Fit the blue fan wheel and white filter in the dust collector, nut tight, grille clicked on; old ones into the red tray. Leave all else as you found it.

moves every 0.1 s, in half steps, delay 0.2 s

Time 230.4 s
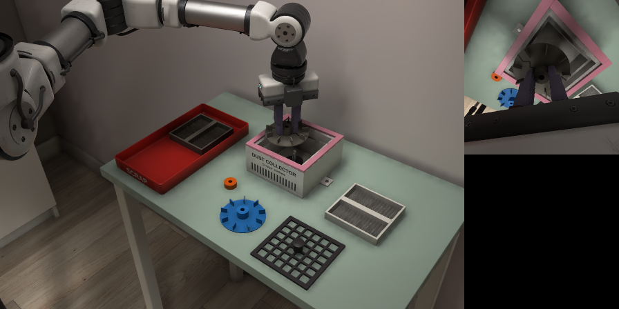C538 R516645454500600500598500520023e428582475

R396512510
R396516510
R396518510e398514497
R396518510
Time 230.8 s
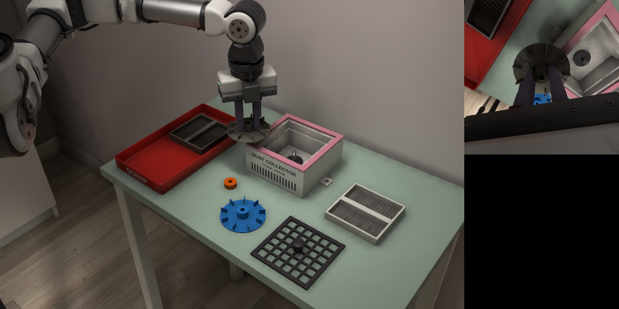C538 R494647456500600500598500520023e407582477

R396518510
R396516510
R396518510
R398524510
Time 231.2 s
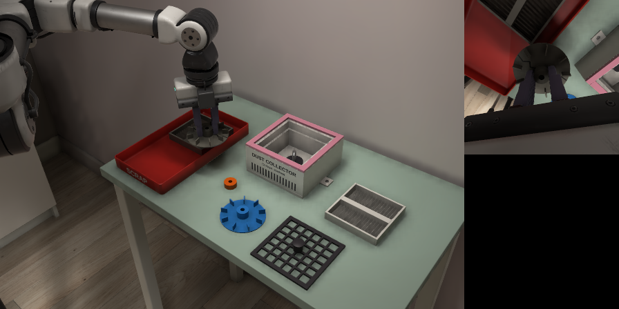C538 R472650458500600500598500520023e384584474

R411542510
R427560506
R455566505
R479560502
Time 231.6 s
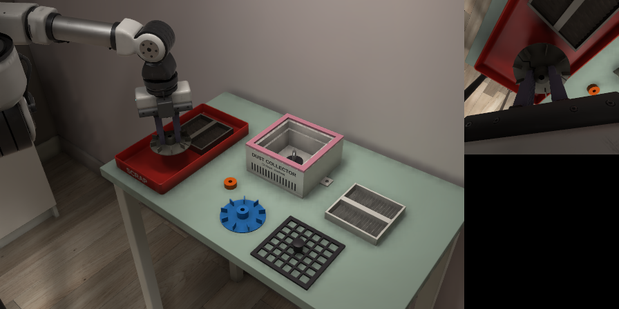C538 R453659460500600500598500520023e364587466

R494546500
R498530499
hold
R502502501
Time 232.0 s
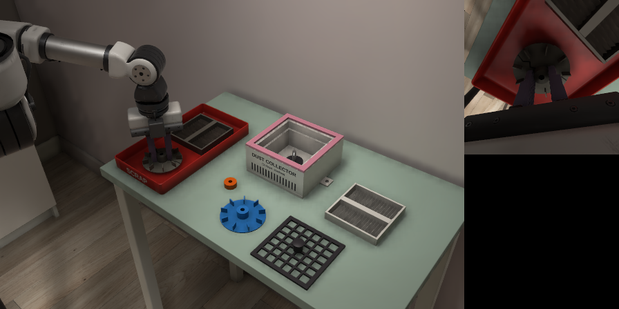C538 R450669460500600499598500520023e362592465

hold
hold
R499502502502500501514
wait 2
R500502500500500500500
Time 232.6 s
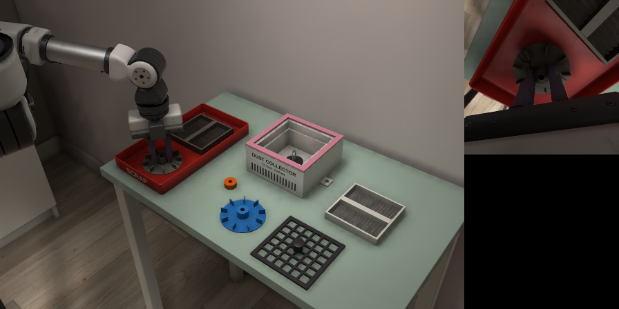C538 R450669460500600500598500520023e362592465

R502502501
hold
hold
hold
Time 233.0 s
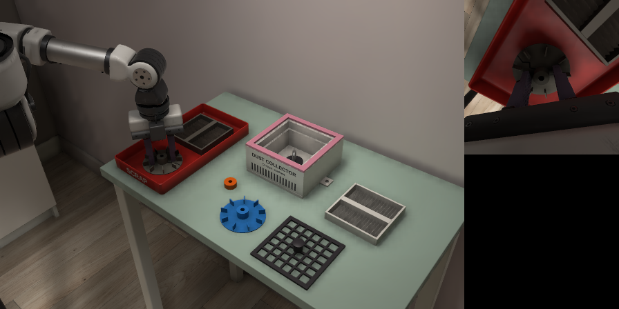C538 R451669460500600500598500520037e362592465

R500488500
R501476498
R506462494
R515452486
R535462467
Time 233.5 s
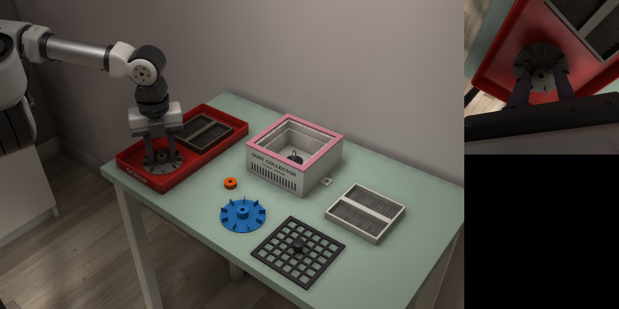C538 R451666460500600500598500520037e363589465

R553478450e559504531
R566492435
R573498428
R578498426
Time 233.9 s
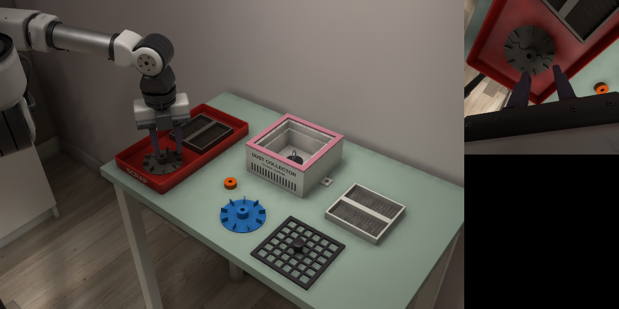C538 R459659452500600500598500520037e374589471

R578498426
R576498425
R575498427
R575498427501500498500
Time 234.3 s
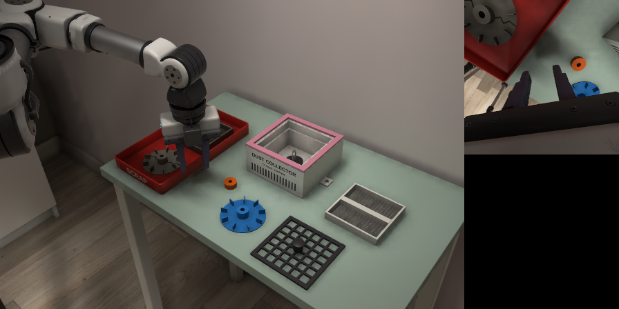C538 R475659436499600500598501520037e399590477

R572500430e614514496
R560506441
R545514456
R527520475
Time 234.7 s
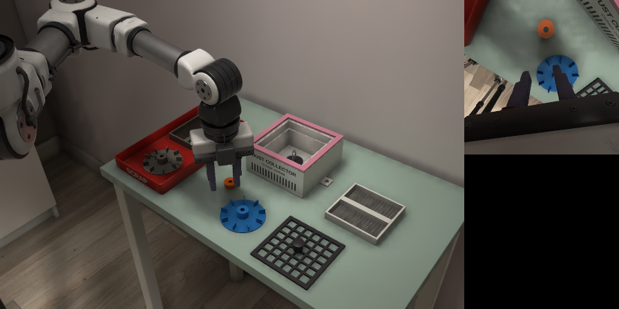C538 R491659420500600500598500520037e423592477

R512522489
hold
R500504500
hold
